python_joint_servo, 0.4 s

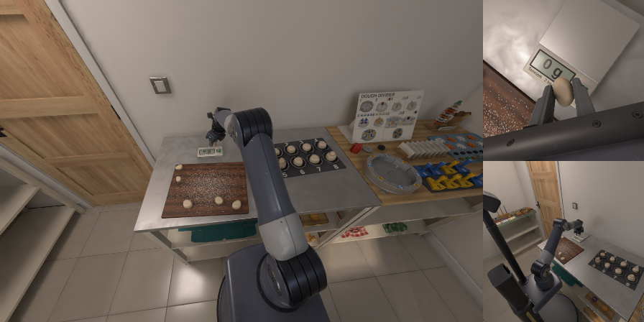R joints -10 60 50 18 51 -44, 720 177 101, 29 30 -91, 72 -70 0, 28. Torso joints 543. Base. Head -10 48. Camera 19 140 707, 66 -12 -74, -18 -98 0
arm.servo_j([-0.183, 1.040, 0.880, 0.313, 0.890, -0.773])
arm.gripper.move(0.028)
torso.move(0.543)
base.move(0.000, 0.000, 0.000)
head.move(-0.176, 0.839)

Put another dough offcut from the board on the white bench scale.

arm.servo_j([-0.159, 1.321, 0.385, 0.301, 1.109, -0.782])
arm.gripper.move(0.026)
